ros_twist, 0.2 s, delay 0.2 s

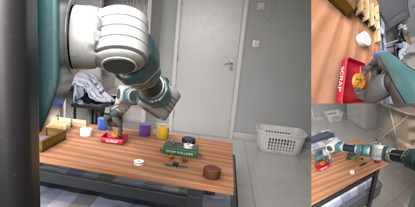R 757 -147 44, 25 -22 -94, 67 74 0, 18, tips 15 23 124, 15 68 125, 7 45 63, -10 43 56, -22 42 51. Camera -478 -177 432, 97 -11 -20, -10 -99 6

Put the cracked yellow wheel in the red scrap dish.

twist: {linear: {x: 0.002, y: 0.003, z: -0.015}, angular: {x: 0.00, y: 0.00, z: 0.00}}
gripper: {position: 0.003}
thumb: {thumb_x: 0.000, thumb_y: 0.000, thumb_z: 0.000}
index: {index_x: 0.000, index_y: 0.000, index_z: 0.000}
middle: {middle_x: 0.000, middle_y: 0.000, middle_z: 0.000}
ring: {ring_x: 0.000, ring_y: 0.000, ring_z: 0.000}
little: {little_x: 0.000, little_y: 0.000, little_z: 0.000}
